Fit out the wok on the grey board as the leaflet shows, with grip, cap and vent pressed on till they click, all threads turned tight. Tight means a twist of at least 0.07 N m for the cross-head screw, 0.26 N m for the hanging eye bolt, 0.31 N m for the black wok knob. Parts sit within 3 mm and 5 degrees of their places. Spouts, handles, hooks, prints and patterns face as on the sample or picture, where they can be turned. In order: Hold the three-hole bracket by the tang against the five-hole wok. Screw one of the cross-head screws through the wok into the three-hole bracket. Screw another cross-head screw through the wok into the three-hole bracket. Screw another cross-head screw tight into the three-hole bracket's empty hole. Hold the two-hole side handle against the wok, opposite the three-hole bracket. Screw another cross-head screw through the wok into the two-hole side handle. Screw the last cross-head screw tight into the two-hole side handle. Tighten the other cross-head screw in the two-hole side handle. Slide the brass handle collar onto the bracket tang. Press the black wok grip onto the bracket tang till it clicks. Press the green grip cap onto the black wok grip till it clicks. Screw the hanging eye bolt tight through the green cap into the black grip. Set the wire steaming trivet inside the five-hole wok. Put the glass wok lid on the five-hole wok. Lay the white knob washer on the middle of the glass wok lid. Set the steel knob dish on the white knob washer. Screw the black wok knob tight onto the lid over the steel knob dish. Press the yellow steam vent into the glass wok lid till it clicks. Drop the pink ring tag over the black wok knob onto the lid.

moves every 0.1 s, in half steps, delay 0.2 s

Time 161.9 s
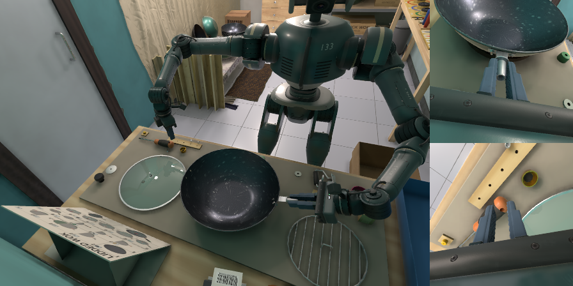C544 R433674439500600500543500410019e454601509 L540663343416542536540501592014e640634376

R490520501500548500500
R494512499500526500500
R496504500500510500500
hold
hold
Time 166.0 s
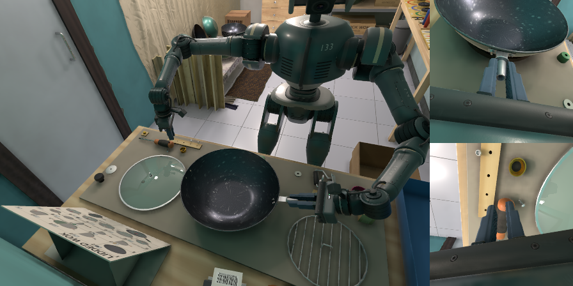C544 R432674437500600500497500400015e454602509 L540663343416541536540501592014e640635376

R482540486
R494532497
R500518502
R500508502
hold
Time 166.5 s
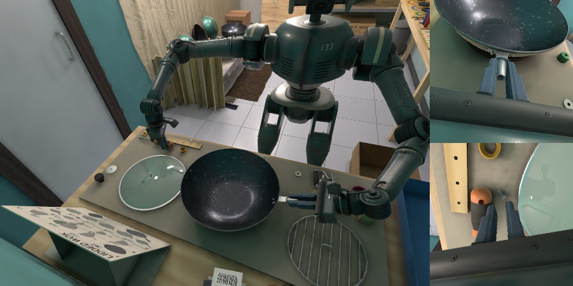C544 R425681431500600501498501400015e452601496 L540663343416541536540501592014e640635376

hold
R500504496498476500500
R499510492498452500500
R499514490500442500500
R501518490500446500500
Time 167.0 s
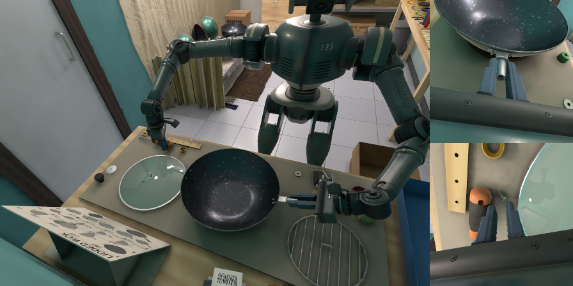C544 R425682430500600500510500400015e452601496 L540663343416541536540501592014e640635376

R501520494500466500500
R498518498
R500516500500498500500
R500512500
R500508500
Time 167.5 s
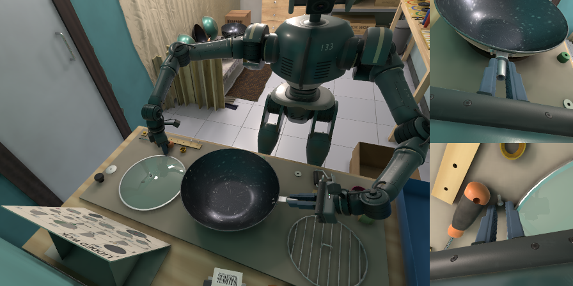C544 R425686429500600500540500408015e452603493 L540663343416541536540501592014e640635376

hold
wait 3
R500502500
hold
hold
hold
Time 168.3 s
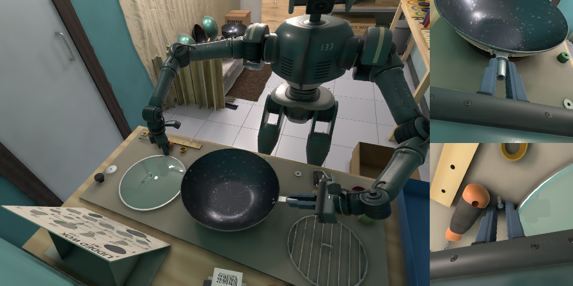C544 R425688429500600500540500408015e452604493 L540663343416541536540501592014e640635376

R500502500500500500496
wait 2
R502502498500500500497
hold
R500502500500500500497
hold
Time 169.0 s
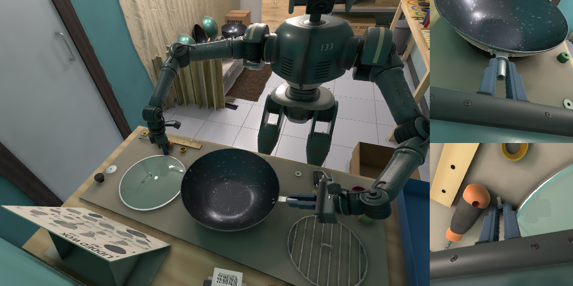C544 R425688429500600500540500408008e452604493 L540663343416541536540501592014e640635376

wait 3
R500488500
R502472498
R507450491498504502500
R516432484498506502500
R532418471500512504500e502470502
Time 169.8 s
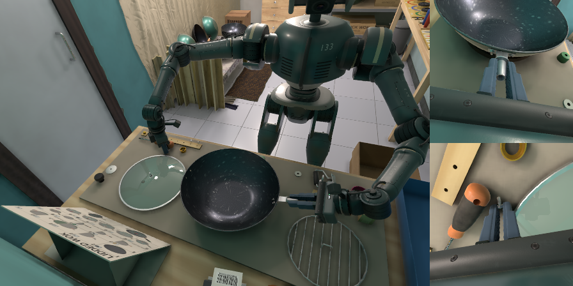C544 R426685429500600500540500408007e452603494 L540663343416541536540501592014e640635376

R547412457499516506500
R561416445497518508500
R570430440497520510500
R579448431497520510500
R583464425497520508500
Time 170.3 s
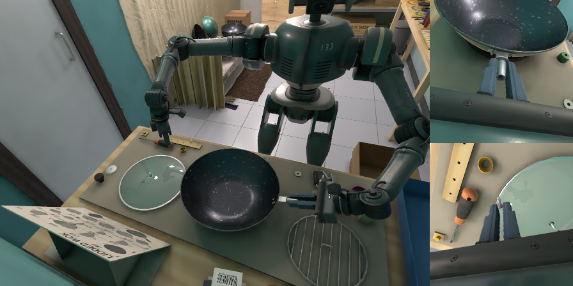C544 R435664420495600498529500404007e453596493 L540663343416541536540501592014e640635376

R586480421497520508500e515472421
R588490422497520508500
R588492420495520507500
R588494420495520505500
R588494420493518505500
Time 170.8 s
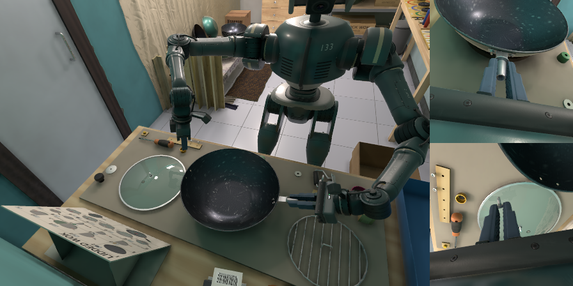C544 R457655400486599497511499401007e456589475 L540663343416541536540501592014e640635376

R590494422493518507500
R588492422493518507500e557486410
R588494420493518507500e567488409
R588494420493518507500
R588494422493518507500
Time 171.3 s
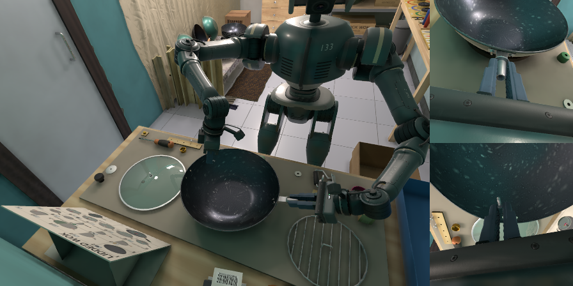C544 R481653379479598495494494400007e467586451 L540663343416541536540501592014e640635376

R588492422493518507500
R590492422493518507500
R590494420491518507500
R583498425491516505500
R558520448494510503500
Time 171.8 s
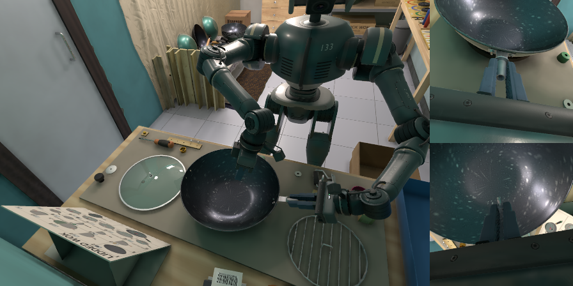C544 R505652358471595494478487403007e491587429 L540663343416541536540501592014e640635376

R529544473
R505550489498502502500
R500538496
R500518500
hold
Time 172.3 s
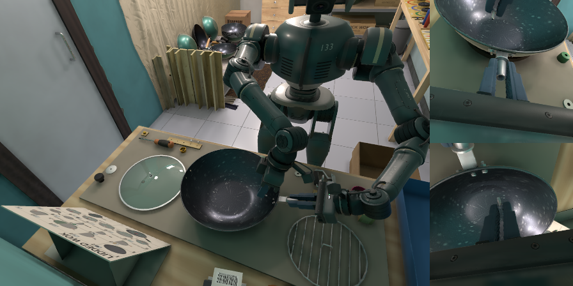C544 R518658346467594493470482406007e509595419 L540663343416541536540501592014e640635376

R498500500
hold
R500502500
R504504504
R507508511502498500500
R511510511
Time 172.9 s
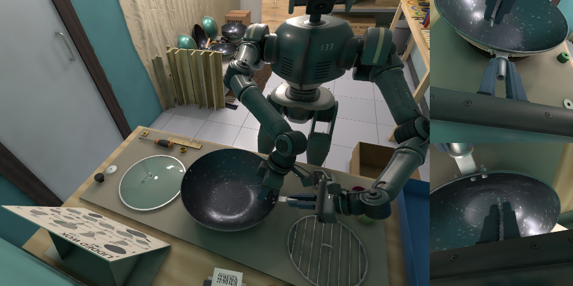C544 R518661346467594492470482406007e509596419 L540663343416541536540501592014e640635376

R513512510502498500500
R513514510
R513512510502498500500
R509510505
R508506499
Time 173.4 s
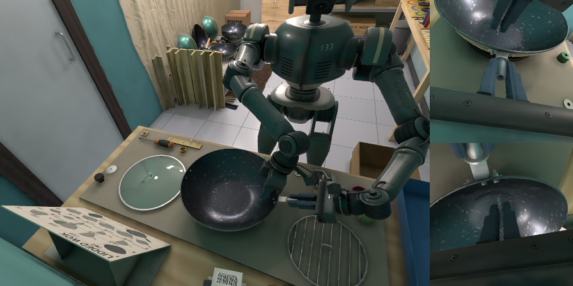C544 R521663349467594493472483406007e509596420 L540663343416541536540501592014e640635376

hold
hold
hold
R505502509
R508504515
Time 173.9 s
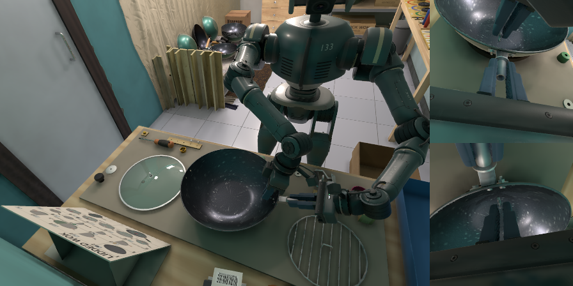C544 R523665349467594493472483405007e510597419 L540663343416541536540501592014e640635376

R510506517
R512506518
R512506518500500498500
R510506515
R507504511
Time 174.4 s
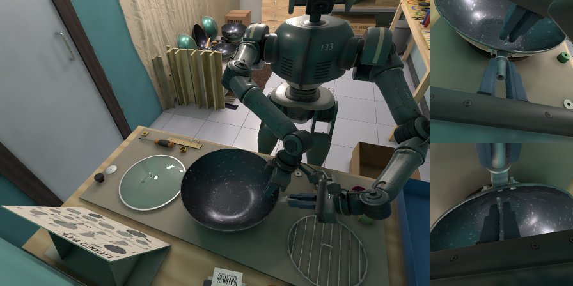C544 R525666352467594493472483405007e507596420 L540663343416541536540501592014e640635376

hold
hold
hold
R500502498
R500504498
R502504496500500502500
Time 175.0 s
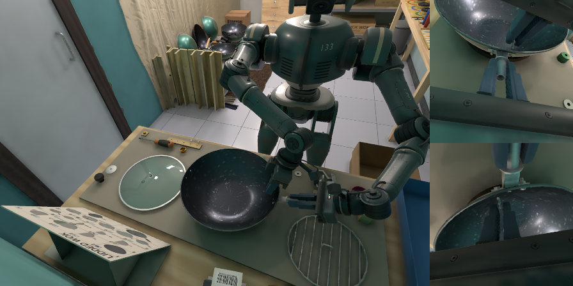C544 R527667355468594493472484405007e506595420 L540663343416541536540501592014e640635376

R504504496
R506504499
R506504499
R506502497
R506504497
